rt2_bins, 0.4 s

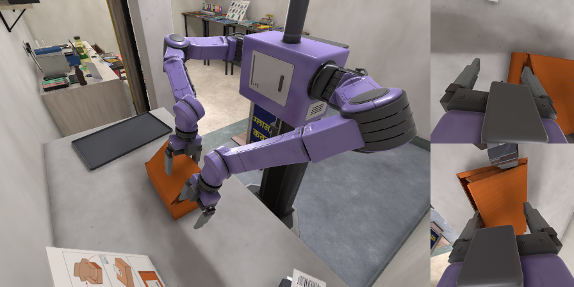R 508 28 941, 22 1 -98, 98 3 22, 90. L 548 163 887, 39 -18 -90, -2 -98 19, 94. Base. Camera 694 530 1465, -42 -66 -63, -84 54 0

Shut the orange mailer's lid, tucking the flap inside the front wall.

0 129 128 127 128 133 128 11 128 128 128 128 128 128 1 128 128 128
